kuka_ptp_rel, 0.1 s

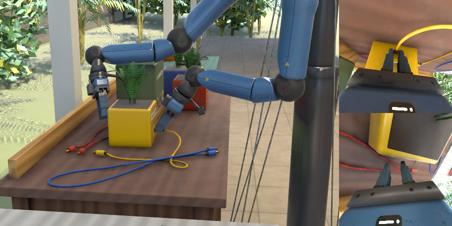R joints 2 37 51 27 -93 -10, 630 -128 912, -7 46 -88, -13 87 47, 30. L joints -42 -4 101 -14 -65 25, 442 -48 875, 53 -19 -83, 33 94 -1, 16. Torso joints 760. Base. Camera 738 1531 1361, -20 -94 -26, -98 21 -1

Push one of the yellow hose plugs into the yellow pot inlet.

R: PTP_REL {A1 0.01, A2 0.04, A3 -0.10, A4 0.00, A5 0.04, A6 -0.03}
L: PTP_REL {A1 0.03, A2 0.07, A3 -0.13, A4 0.06, A5 -0.01, A6 -0.02}
L: GRIP(29.8)
